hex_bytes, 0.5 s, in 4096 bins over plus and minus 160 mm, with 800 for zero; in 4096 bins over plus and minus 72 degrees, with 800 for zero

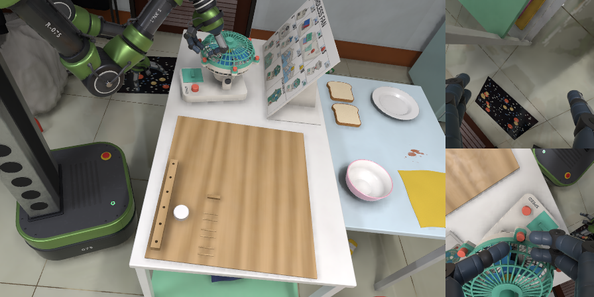R 14 589 818, -1 100 5, -87 -3 49, 23, tips 0 -21 130, 12 19 131, -12 20 131. L -227 1023 1181, 32 92 22, -76 39 -52, 126, tips 0 75 145, 12 -74 147, -12 -74 147. Base. Camera 1578, 9 79 61, 99 -11 0

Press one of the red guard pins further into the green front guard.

8098008777F581C7F5D01800800800800800800800800800800800800800800800000800800800800800800800800800800800800
